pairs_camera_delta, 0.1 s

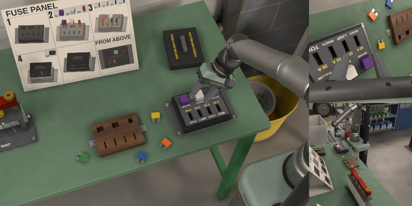R 148 -19 1454, -47 67 58, -87 -23 -44, 47. Camera 2161, 2 -52 -86

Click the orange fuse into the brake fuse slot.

position x=-18 y=+18 z=-6 rotation rx=+10.6 ry=-16.7 rz=-16.6
